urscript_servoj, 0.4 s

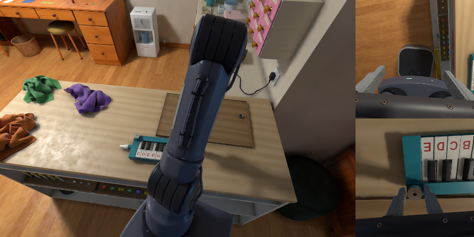R joints 101 13 20 130 -24 19 -168, 91 -477 843, -1 0 -100, 96 29 -1, 33. L joints -37 18 3 86 -16 89 42, 375 43 1174, 0 0 -100, 0 -100 0, 110. Torso joints 528. Base. Head -68 52. Camera -1 -71 1535, 23 -57 -79, -93 -37 0
servoj([1.7603, 0.2351, 0.3476, 2.2632, -0.4179, 0.3379, -2.9236]) # right
rq_move(178) # right
servoj([-0.6502, 0.3104, 0.0469, 1.5084, -0.2803, 1.5552, 0.7341]) # left
rq_move(0) # left
set_torso([0.528])
set_base([0.000, 0.000, 0.0000])
set_head([-1.1897, 0.9034])

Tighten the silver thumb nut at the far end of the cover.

servoj([1.7617, 0.2346, 0.3485, 2.2623, -0.4167, 0.3398, -2.9255]) # right
rq_move(196) # right
set_base([0.000, 0.000, -0.0001])
